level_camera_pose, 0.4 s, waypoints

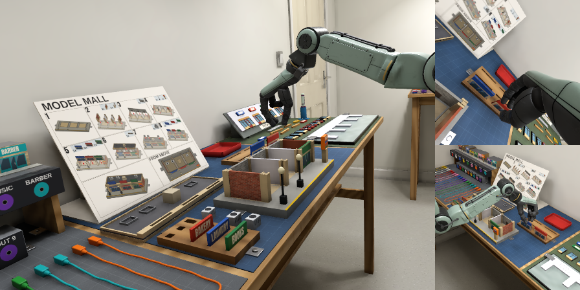R 180 158 1019, 11 97 23, -83 -3 55, 14, tips 19 39 149, 31 73 150, 9 72 150, -13 49 80. Base. Camera 281, -2 21 98, 99 10 0
R545539505511597523417497555014t500500500i500500500m500500500r500500500 B500500500

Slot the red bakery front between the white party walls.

R542546523510597524416495554014r500500499
